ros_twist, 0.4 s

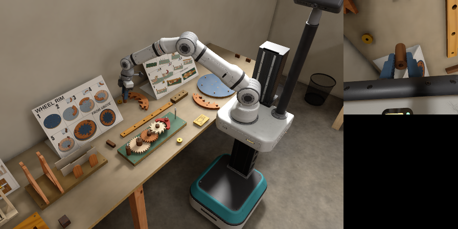R 378 -630 104, 20 -8 -98, 33 94 -1, 22. Base. Camera 1156 421 1113, -56 -48 -67, -65 76 0

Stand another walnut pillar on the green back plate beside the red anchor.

twist: {linear: {x: -0.092, y: 0.202, z: 0.050}, angular: {x: 0.01, y: -0.01, z: 0.34}}
gripper: {position: 0.000}
cmd_vel: {linear: {x: 0.000, y: 0.000}, angular: {z: 0.000}}
